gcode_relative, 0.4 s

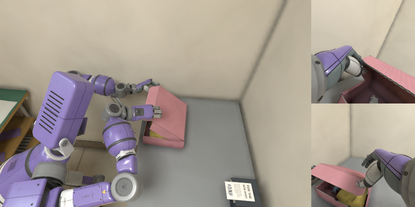R 496 196 230, 33 49 -80, 94 -12 31, 54, tips 15 12 124, 21 81 125, 4 82 125, -12 82 122. L 553 420 144, 85 -39 -35, -51 -76 -41, 0, tips 17 -40 124, 21 -58 127, 4 -50 123, -12 -48 121. Base. Camera 480 -444 1002, 4 67 -74, 100 -5 1

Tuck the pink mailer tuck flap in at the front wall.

T1 G91 G1 X8.3 Y42.5 Z-16.5 A-1.9 B2.0 C1.4 S54.9
